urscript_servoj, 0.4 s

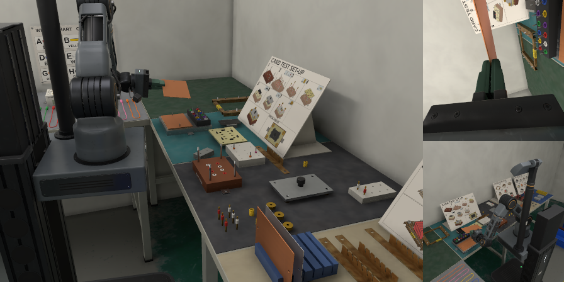R joints -89 37 115 -89 82 -109, 255 410 188, 99 2 -13, -13 15 -98, 0. Torso joints 523. Base. Camera 205 -999 557, 16 90 -40, 98 -17 -1
servoj([-1.5495, 0.6508, 2.0132, -1.5522, 1.4350, -1.9002])
rq_move(254)
set_torso([0.523])
set_base([0.000, 0.000, 0.0000])

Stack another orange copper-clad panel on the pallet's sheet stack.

servoj([-1.5629, 0.8729, 1.8735, -1.6723, 1.4235, -1.9554])
rq_move(255)
set_base([0.000, 0.000, 0.0004])
